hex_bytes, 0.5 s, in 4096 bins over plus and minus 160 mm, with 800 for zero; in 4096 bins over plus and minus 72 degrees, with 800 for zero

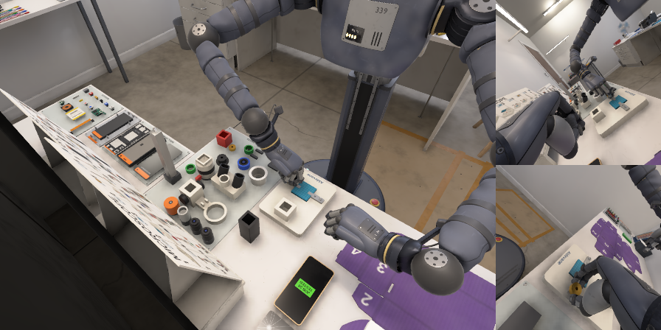R 89 714 563, 0 100 0, 85 0 -53, 15, tips 14 30 124, 24 61 125, 6 59 125, -10 43 55, -22 43 50. L 168 607 336, -33 87 38, 57 50 -65, 0, tips 21 -44 80, 18 -47 124, 6 -44 74, -10 -40 66, -22 -39 60. Base. Camera 754, -4 75 66, 100 5 0

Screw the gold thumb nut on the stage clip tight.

8008037F6802804951FFF82C8787AC7F77D57E27F47B87D48008008007FC7F1804800800800800800800FFF800800800800800800800800800800800800800800800800800800
